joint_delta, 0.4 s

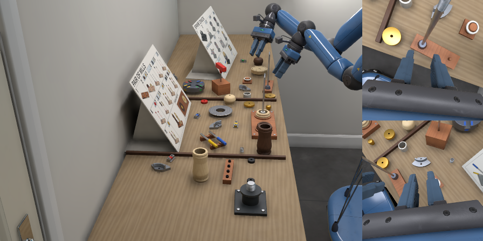R joints 16 32 92 46 -109 120, 630 -218 964, 29 63 -72, 91 -41 0, 20. L joints -49 30 90 -29 -105 -125, 521 -130 904, 48 16 -86, 30 -95 -1, 34. Torso joints 604. Base. Camera 461 1769 1614, 23 -86 -45, -97 -24 -4

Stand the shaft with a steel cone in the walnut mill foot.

R500500501498499501500 L502500499504502502500 B500500500
